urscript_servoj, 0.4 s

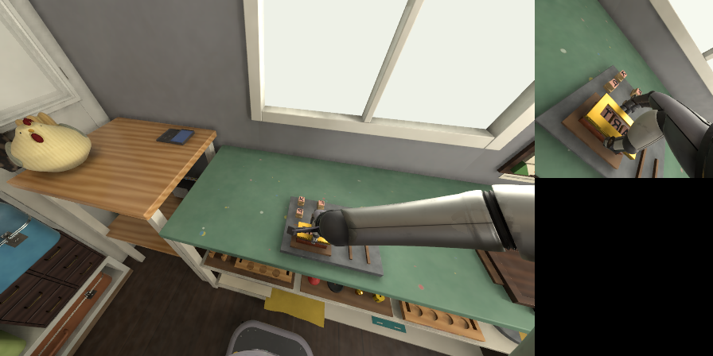R joints 142 26 34 134 -114 -44 112, 413 -54 75, -8 4 -100, 100 -1 -8, 46, tips 12 9 104, 20 68 105, 6 68 105, -9 36 47. Torso joints 700. Base. Camera 129 18 574, 67 17 -72, 25 -97 0
servoj([2.4726, 0.4579, 0.5955, 2.3468, -1.9863, -0.7644, 1.9466])
rq_move(108)
set_thumb([0.012, 0.009, 0.104])
set_index([0.020, 0.068, 0.105])
set_middle([0.006, 0.068, 0.105])
set_ring([-0.009, 0.036, 0.047])
set_torso([0.700])
set_base([0.000, 0.000, 0.0000])

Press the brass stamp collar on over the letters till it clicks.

servoj([2.4483, 0.4487, 0.5971, 2.3452, -2.0144, -0.7785, 1.9882])
rq_move(155)
set_thumb([0.015, 0.032, 0.101])
set_index([0.019, 0.057, 0.104])
set_middle([0.006, 0.056, 0.102])
